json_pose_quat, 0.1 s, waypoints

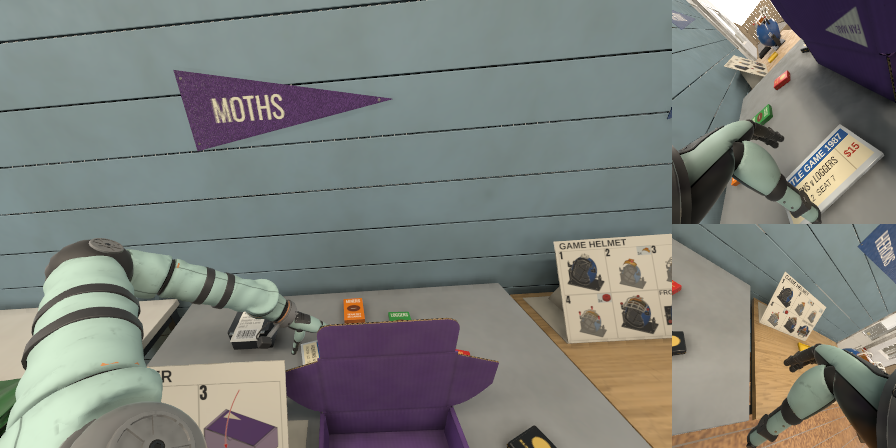R 491 -248 229, 0 0 -100, 100 0 0, 81, tips 13 -10 103, 18 89 104, 3 90 105. L 392 418 73, 0 0 -100, -79 61 0, 81, tips 13 10 103, 18 -89 104, 3 -90 105. Base. Head 40 20. Camera 131 62 624, 67 61 -43, 64 -76 -8
{"right": {"position": [0.491, -0.248, 0.229], "rotation": [0.000, -0.707, -0.707, 0.002], "gripper": 0.081, "thumb": [0.013, -0.010, 0.103], "index": [0.018, 0.089, 0.104], "middle": [0.003, 0.090, 0.105]}, "left": {"position": [0.392, 0.418, 0.073], "rotation": [0.001, 0.441, -0.898, 0.002], "gripper": 0.081, "thumb": [0.013, 0.010, 0.103], "index": [0.018, -0.089, 0.104], "middle": [0.003, -0.090, 0.105]}, "base": [0.000, 0.000, 0.000], "head": [0.706, 0.350]}

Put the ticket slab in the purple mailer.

{"right": {"position": [0.490, -0.248, 0.230], "rotation": [0.000, -0.707, -0.707, 0.001]}, "left": {"position": [0.388, 0.413, 0.051], "rotation": [0.001, 0.441, -0.898, 0.001]}, "head": [0.703, 0.351]}
